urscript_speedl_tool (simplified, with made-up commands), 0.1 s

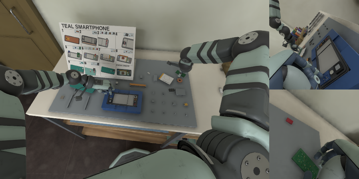R 308 610 513, 0 100 1, 65 -1 76, 19, tips 14 18 90, 14 61 92, 6 37 62, -8 34 55. L -132 566 335, 28 96 2, -96 28 -9, 0, tips 18 -37 67, 15 -41 105, 5 -36 62, -8 -33 56. Base. Head -18 57. Camera 630, 0 84 54, 100 0 0

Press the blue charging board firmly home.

right: speedl(in_tool([-0.001, 0.003, 0.002, 0.00, 0.00, 0.00]), a=5)
right: rq_move(196)
right: set_thumb([0.000, 0.000, 0.000])
right: set_index([0.000, 0.000, 0.000])
right: set_middle([0.000, 0.000, 0.000])
right: set_ring([0.000, 0.000, 0.000])
left: speedl(in_tool([0.000, 0.000, 0.000, 0.00, 0.00, 0.00]), a=5)
left: rq_move(255)
left: set_thumb([0.000, 0.000, 0.000])
left: set_index([0.000, 0.000, 0.000])
left: set_middle([0.000, 0.000, 0.000])
left: set_ring([0.000, 0.000, 0.000])
set_base([0.000, 0.000, 0.00])
set_head([0.00, 0.00])
